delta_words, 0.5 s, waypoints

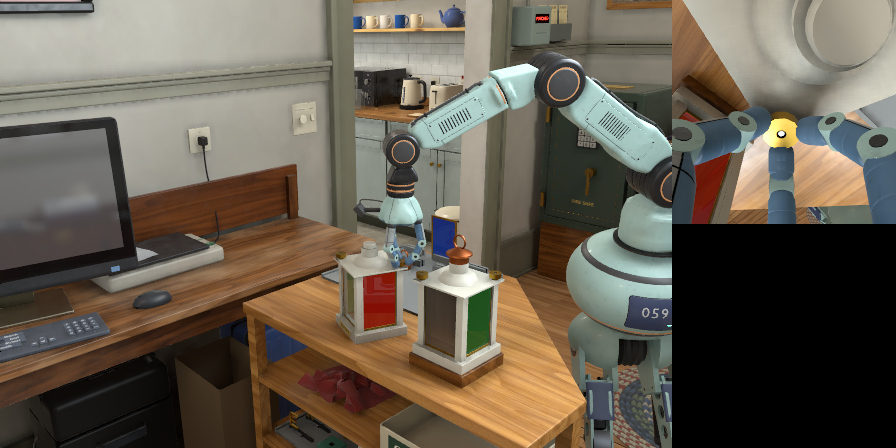R 130 509 1354, 0 100 1, 59 0 81, 18, tips 0 -18 146, 10 12 145, -15 7 146. Base. Camera 693, -1 30 95, 100 3 0

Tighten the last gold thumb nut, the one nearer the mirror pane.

R near 1 open 12t500494500i508502501m494504500 B500500500
